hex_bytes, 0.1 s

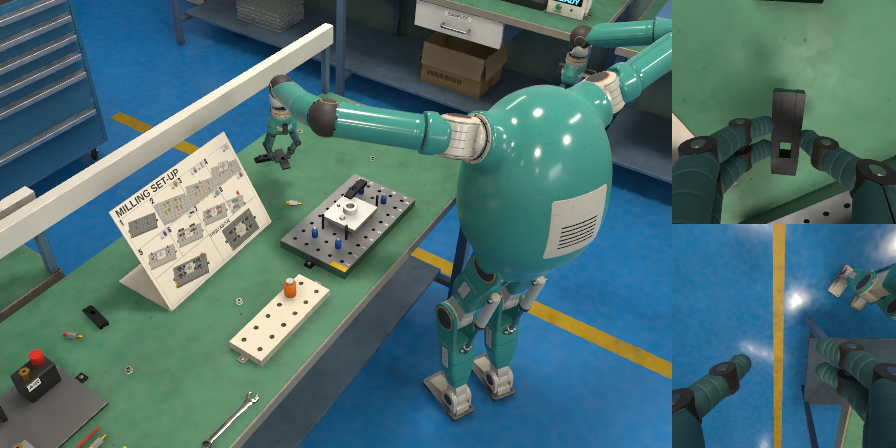R 760 1152 1918, -1 100 0, -51 0 -86, 56, tips 0 -37 145, 12 35 147, -12 35 146. L -153 1197 1675, -4 100 0, 94 4 35, 20, tips 0 20 145, 12 -16 146, -12 -17 146. Base. Camera 1311, 1 66 75, 100 -1 0

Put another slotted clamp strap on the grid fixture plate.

8008008008008008008EA80080080080080080080080080072D7F57F88007F4655F5A800800800800800800800800800800800800
